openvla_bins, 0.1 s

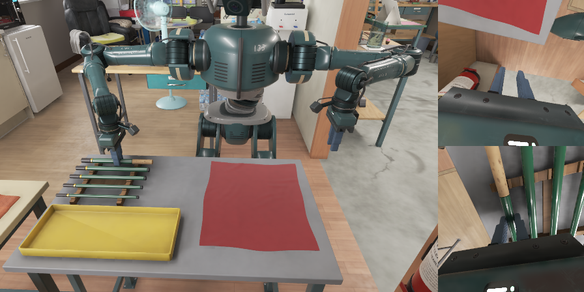R -351 49 958, -1 83 55, -3 55 -83, 17. L 355 -6 855, 0 83 55, 7 -55 83, 26. Base. Camera 595, 0 -84 -55

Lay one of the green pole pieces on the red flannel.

129 122 124 128 129 128 28 128 128 128 128 128 128 59 128 128 128
